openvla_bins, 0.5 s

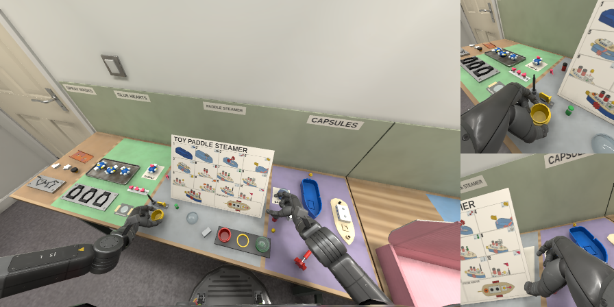R 167 192 604, -64 15 75, 54 -60 58, 40, tips 15 9 125, 15 84 125, 6 43 75, -10 40 66, -21 39 60. L -307 256 648, 47 26 84, 64 55 -53, 28, tips 15 -16 124, 16 -74 125, 7 -44 70, -10 -41 62, -21 -40 56. Base. Head -1 46. Camera 676, 0 -70 -72

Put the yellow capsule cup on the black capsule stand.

128 128 128 128 128 128 108 128 128 128 128 128 128 128 128 128 128 128 128 128 128 128 166 111 101 129 159 160 36 128 128 128 128 128 128 128 128 124 128 127 125 128 127 125 128 128 128 128 128
